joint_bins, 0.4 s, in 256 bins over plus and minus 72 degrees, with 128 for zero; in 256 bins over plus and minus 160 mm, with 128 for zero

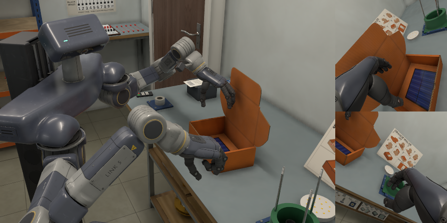R joints 68 96 -51 102 99 -77 8, 474 -224 203, 18 11 -98, 83 51 21, 29, tips 15 25 124, 24 69 125, 6 69 125, -10 40 66, -21 39 60. L joints 60 94 -51 109 81 -88 35, 475 205 180, 15 -6 -99, -96 23 -16, 85, tips 15 3 124, 21 -97 125, 4 -97 125, -13 -97 122, -28 -98 106. Torso joints 372. Base. Camera 506 -895 727, -17 87 -47, 98 19 0

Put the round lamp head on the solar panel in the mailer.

128 128 128 128 128 128 128 79 128 128 128 128 128 128 128 128 128 128 128 128 128 128 128 133 122 138 120 145 131 91 227 128 128 128 128 128 128 128 128 128 128 128 128 128 128 128 129 128 128 128
